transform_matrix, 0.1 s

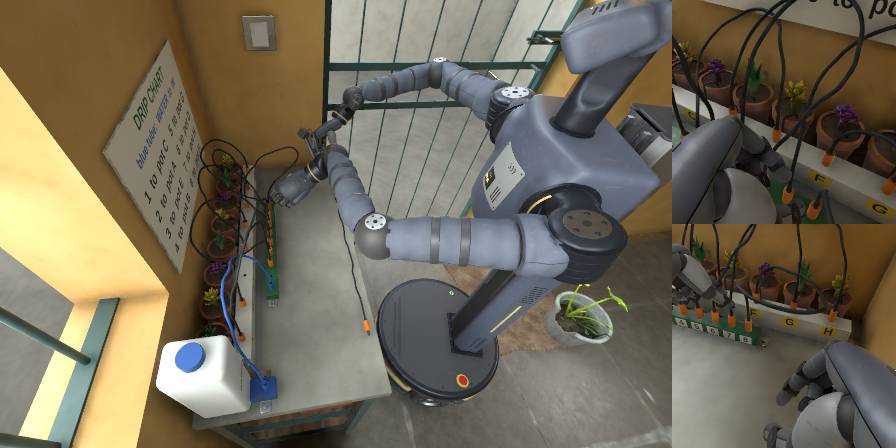R 569 -242 126, -12 48 -87, 96 26 1, 8, tips 15 30 124, 15 63 125, 6 44 74, -10 41 66, -22 39 60. L 682 -55 116, 57 -29 -77, -46 -89 0, 9, tips 15 -30 124, 15 -64 125, 6 -44 75, -10 -41 64, -22 -40 58. Base. Camera 445 585 751, 5 -66 -75, -99 -14 6
right matrix: -0.232 0.965 -0.124 0.569 0.839 0.263 0.476 -0.242 0.492 0.006 -0.871 0.126; gripper: 0.008; thumb: 0.015 0.030 0.124; index: 0.015 0.063 0.125; middle: 0.006 0.044 0.074; ring: -0.010 0.041 0.066; little: -0.022 0.039 0.060
left matrix: 0.685 -0.455 0.569 0.682 -0.352 -0.890 -0.289 -0.055 0.638 -0.002 -0.770 0.116; gripper: 0.009; thumb: 0.015 -0.030 0.124; index: 0.015 -0.064 0.125; middle: 0.006 -0.044 0.075; ring: -0.010 -0.041 0.064; little: -0.022 -0.040 0.058
base: 0.000 0.000 0.000

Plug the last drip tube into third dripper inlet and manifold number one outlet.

right matrix: -0.250 0.964 -0.092 0.566 0.891 0.267 0.368 -0.245 0.379 0.010 -0.925 0.117; thumb: 0.015 0.031 0.124; index: 0.015 0.064 0.126; little: -0.021 0.040 0.059
left matrix: 0.710 -0.488 0.508 0.651 -0.421 -0.872 -0.250 -0.034 0.565 -0.037 -0.824 0.149; thumb: 0.015 -0.029 0.124; index: 0.015 -0.064 0.126; ring: -0.010 -0.040 0.065; little: -0.021 -0.040 0.059
